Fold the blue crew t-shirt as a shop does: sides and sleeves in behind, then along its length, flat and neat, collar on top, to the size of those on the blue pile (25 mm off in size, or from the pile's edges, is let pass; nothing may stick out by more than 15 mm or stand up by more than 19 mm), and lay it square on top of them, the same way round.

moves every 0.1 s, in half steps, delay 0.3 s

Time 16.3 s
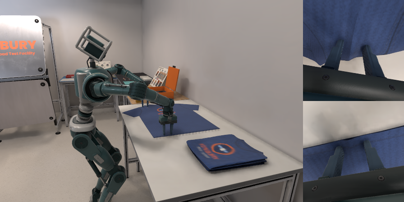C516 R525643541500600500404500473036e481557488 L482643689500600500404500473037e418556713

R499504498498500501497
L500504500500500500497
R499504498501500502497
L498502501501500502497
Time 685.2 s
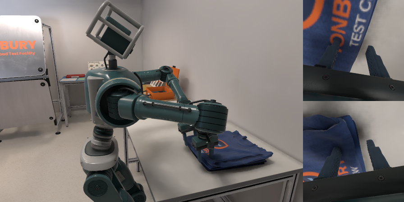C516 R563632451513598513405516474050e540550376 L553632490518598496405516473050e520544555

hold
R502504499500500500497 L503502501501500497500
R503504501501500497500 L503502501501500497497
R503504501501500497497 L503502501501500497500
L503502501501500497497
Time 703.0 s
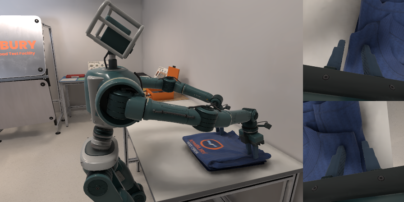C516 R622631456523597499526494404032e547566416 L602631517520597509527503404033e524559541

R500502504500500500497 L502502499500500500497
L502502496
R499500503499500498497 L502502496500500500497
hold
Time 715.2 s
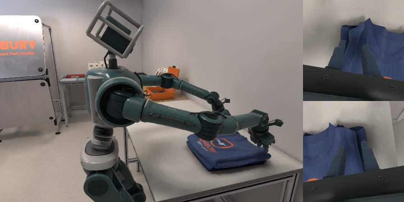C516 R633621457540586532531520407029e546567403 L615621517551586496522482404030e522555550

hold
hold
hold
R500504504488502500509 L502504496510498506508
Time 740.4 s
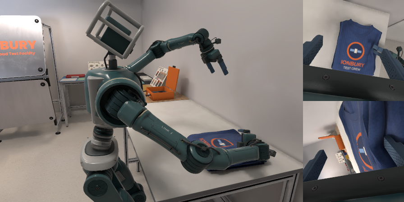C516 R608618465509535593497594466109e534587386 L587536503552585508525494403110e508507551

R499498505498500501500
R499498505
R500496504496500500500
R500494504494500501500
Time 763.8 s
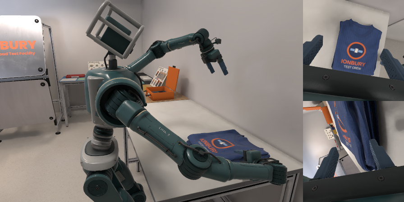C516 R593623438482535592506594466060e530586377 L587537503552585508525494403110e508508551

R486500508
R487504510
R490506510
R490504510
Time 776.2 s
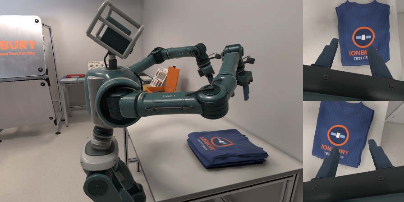C516 R596558456533591526562501422056e543540383 L582558504543590497489502401057e509518561

R484552500498472504500 L489552502503528505500
R484550500497472502500 L489550502503528505500
R487550501497474502500 L489550502503528505500e500522512
R488550503497474502500 L489550502502526503500e501520509
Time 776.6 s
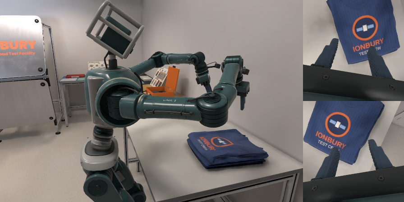C516 R593570457524593528577499436056e542546381 L579569504537592490467503406057e509524566

R487548501497476502500 L489550502500526504500
R487546501498476501500 L491548501500526504500
R487546501499476503500e497514495 L491548501502528503500
R489544502499476503500 L490546499501528502500
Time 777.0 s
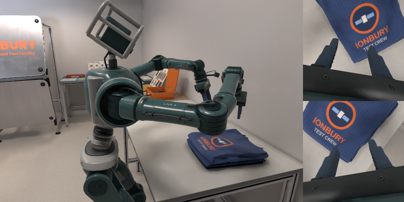C516 R590581457517594530589499454056e542551380 L577580505532594485448504415057e509530568

R489544502498476501500 L492546498499528503500
R487544501500474500500 L493548500499530503500
R487544501500472500500 L494546501499532503500
R487544501501472502500 L491546501501532502500
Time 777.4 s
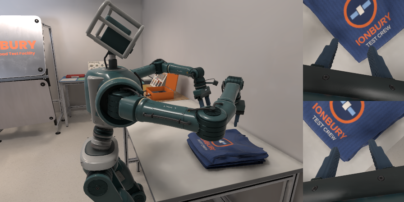C516 R587592457509595531596500473056e541556379 L575592504525595479430503429057e510538571

R487544501501474502500 L491546501500532500500
R488542500500476500500 L493544500498530501500
R489540502502476499500 L493542500497528502500
R489538502502478499500 L495542499498528501500
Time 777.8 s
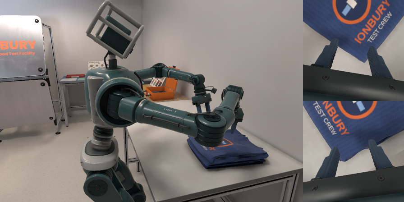C516 R584601457503595532600500491056e540560378 L573601504518595474416501445057e510543571

R491538501503480501500 L496540500497526499500
R493536500503482501500 L495538499497522499500
R493534500502486499500 L496536500498516501500
R496532500500490500500 L497532499500512500500
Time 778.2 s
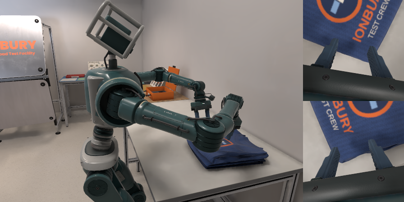C516 R582610458497594533600500509056e540564378 L572610505512595470406500465057e510549571

R498530501500494500500 L498530501500508500500
R498528501 L498530501
R499526498 L500528500
R500522500 L500524500
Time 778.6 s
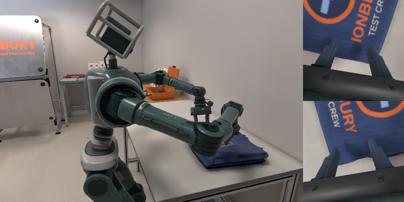C516 R581617458493594534598500520056e539567379 L571618504507594467402500478057e511554571

R500522500 L500522500
R500520500 L500518500
R500516500 L500516500
R502514499 L498514501
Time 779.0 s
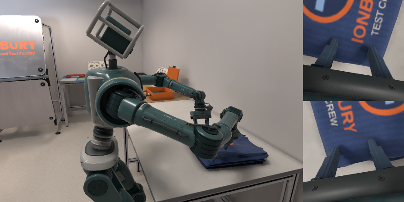C516 R580623458493594534598500521056e538570379 L571625504507594467402500479057e511558570

R501512497 L499514503
R501508497 L499510503
R500506496 L498506504
R501504495 L499502505
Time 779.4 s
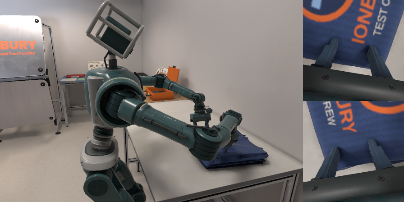C516 R581627458493594534598500521056e538571379 L571628504507594467402500479057e511559570

R501502495 L499502505
R501502495 L499500505
R501500495 L499500505
R501500495 L500500507
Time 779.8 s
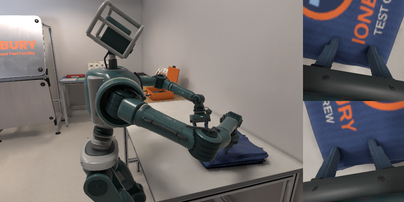C516 R581628457493594534598500521056e538572379 L571629505507594467402500479057e510560570

R501500495 L500500507
R501500495 L498500508
R501500495 L498500508
hold
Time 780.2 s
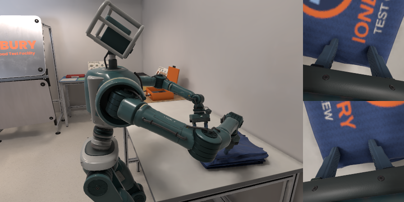C516 R581628456493594534598500521056e538572378 L570629506507594467402500479057e510560571

R499500498
hold
hold
R501502502 L500496500
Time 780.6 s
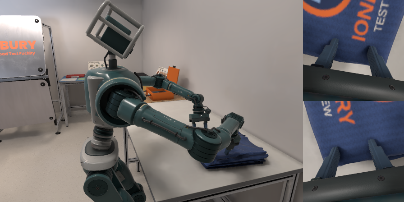C516 R581628454493594534598500521056e537572378 L570629508507594466402500479057e509560572

R500504504 L500492500
R500504504 L500490500
R499504503 L502490499
L502490499
L500490500
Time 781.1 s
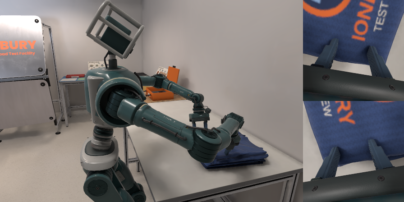C516 R581629455493594534598500521056e537572378 L570628508507594467402500479057e509559572

L500490500
R502500499 L500490500
R502500496 L499490498
R501500495 L500490500e499486503
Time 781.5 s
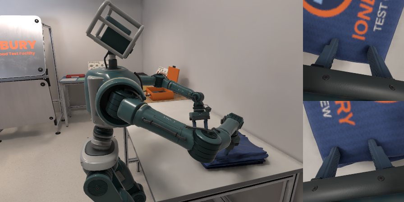C516 R581629455493594534598500521056e537572378 L570626508507594467402500479057e509558572

R500500493 L502490499
R502500492 L502492499
R503500494 L500490500
R501500495 L500488500
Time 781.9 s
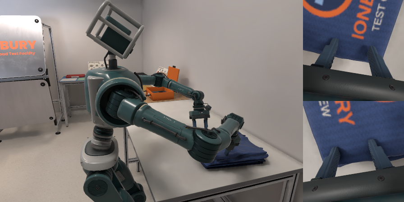C516 R581629455493594534598500521056e537572378 L570624508507594467402500479057e509557572

R500498496 L500486500
R501496497 L500486500
R502490499 L502484499
R502486499 L503482501
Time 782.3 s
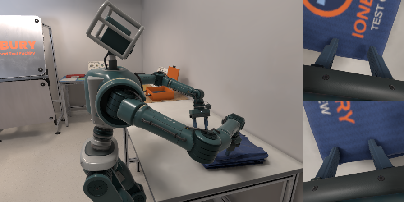C516 R582629453493594534598500521056e537572377 L570621508507594467402500479057e509555572

R501482497 L504480500
R500480500 L504478500
R500478500 L503476498
R500478500 L502478499
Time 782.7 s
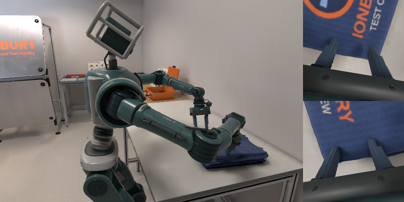C516 R582627453493594534598500521056e537571376 L571618508507594467402500479057e509553572

R502486499 L502486499
hold
R500500500
hold
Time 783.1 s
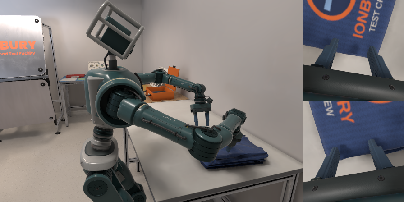C516 R582622453493594534598500521056e537569376 L571613507507594467402500479057e510551572

R501496502500502500540 L500498500500498500540
R504482502497510499540 L503484498502486499540
R508466502497518499540 L506468499503474501540
R510456501497522499540 L508460498503468501540
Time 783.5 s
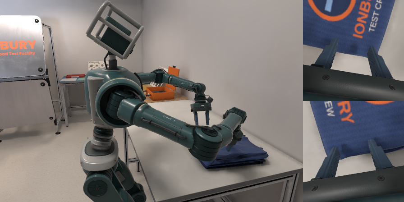C516 R582622453493594534598500520056e537569376 L571613507507594467402500479057e510551572

R510454501497522499532 L508460498504468500500
R510456501499522498500 L508462498504468500500
R510456501499522498500 L508460498502470499500
R510454501499524498500 L509458495502470499500
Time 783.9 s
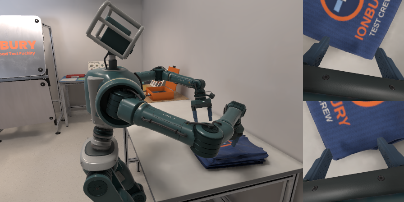C516 R584614453498595532600500507091e538567376 L573606507513595470408500461092e509547572

R511454503499524498500e505472501 L509458495502470499500
R510454501499522498500 L510460497502470499500
R510456501499522498500 L509460499501470497500
R511454503499524498500 L508458498501470497500
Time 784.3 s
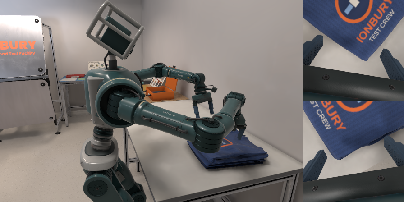C516 R586604453505595532599498490110e539563376 L574597506519595476419502441110e510541571

R511452503501524497500 L510456497500472496500
R513454502501524497500 L510458497500472496500
R513454502501524497500 L508458498498472497500
R511452503503524498500 L510456497498474497500
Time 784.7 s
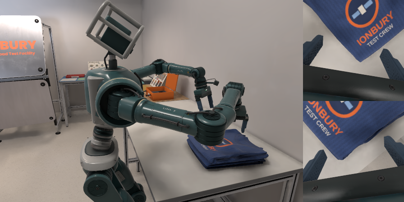C516 R588593454513595530595497470110e540556376 L577587506527595483437504422110e510534569

R510452501503524498500 L511456498498474497500
R513452502503524498500 L510456497498474497500e499468487
R513452502503526498500 L510456497499474494500
R513450502503526498500 L508456498499474494500
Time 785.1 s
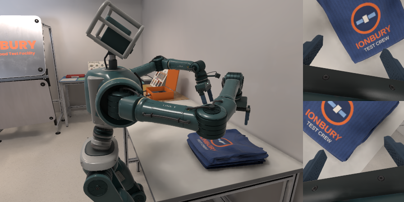C516 R591584454519594529589496455110e541553377 L578579505532594487452504412110e510530568

R513452502503524498500 L508456498497474495500
R513450502505524497500 L511454498497476495500
R514450501507526496500 L511456498497476495500
R514450501507526496500 L510454497496476493500
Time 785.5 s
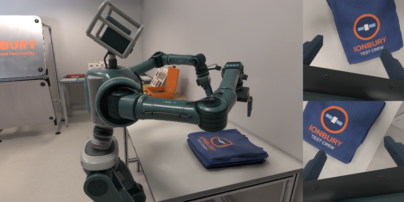C516 R594572455526593527578496437110e542546380 L580568505538592493473504404110e509522564

R513450502505524497500 L510454497496476493500
R513450502505524497500 L511454498496476493500
R514448501508526498500 L511454498496478493500
R513448499510526497500 L511452498496478493500
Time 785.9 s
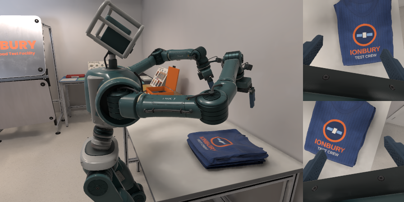C516 R596562455533591526566498425110e542543381 L582559504542591497489502401110e509519562

R513448502510524497500 L511452498496478493500
R513448502510524497500 L510452497496478493500
R514448501510526497500 L511454498496478493500
R514448501510526497500 L512452497495480491500
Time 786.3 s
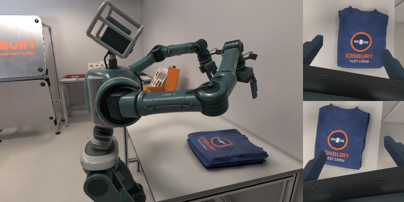C516 R599549455540588525548503412110e543536385 L585548504547588503508499400110e509513557

R514450501510524497500 L511456498495482491500
R510470501507514496500 L506472499
R503490501 L502490499499496498500
hold
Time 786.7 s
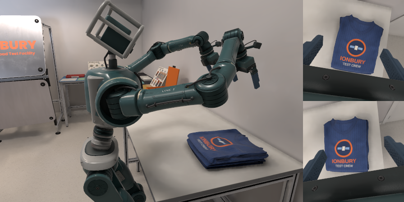C516 R602539455545586523533508406110e543532387 L587539503551586507522495403110e509509553

hold
R500500500
hold
hold
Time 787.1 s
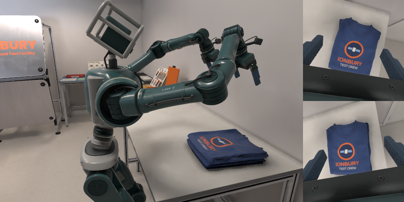C516 R603537455548585523529509405110e542530388 L588536503552585508525493403110e508508551

hold
hold
hold
hold
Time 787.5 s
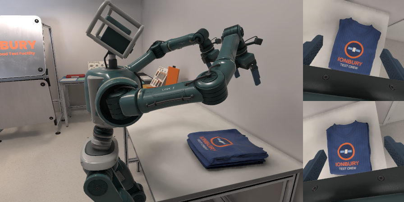C516 R603537455548585523529509405110e542530388 L588537503552585508525494403110e508508551

hold
hold
hold
hold
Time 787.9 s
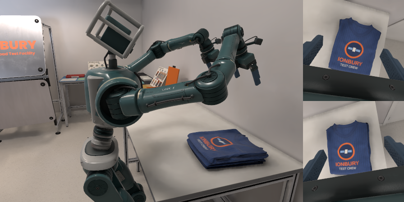C516 R603537455548585523529509405110e542530388 L588537503552585508525494403110e508508551

done
